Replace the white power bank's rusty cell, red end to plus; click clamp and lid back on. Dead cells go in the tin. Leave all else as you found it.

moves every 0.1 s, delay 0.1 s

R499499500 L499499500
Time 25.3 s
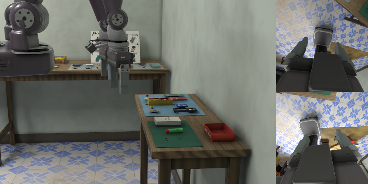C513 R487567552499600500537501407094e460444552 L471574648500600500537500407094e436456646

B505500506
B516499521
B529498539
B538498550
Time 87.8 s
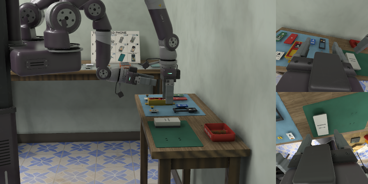C513 R532589607500600500507500400078e500471593 L523579658598518509509500400076e456500652

hold
hold
hold
hold
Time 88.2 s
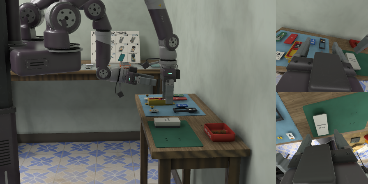C513 R532590607500600500507500400078e500471593 L523579658598518509509500400076e456500652

hold
hold
hold
hold
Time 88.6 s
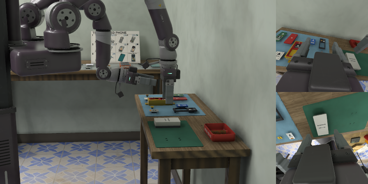C513 R532590607500600500507500400078e500471593 L523579658598518509509500400076e456500652

done
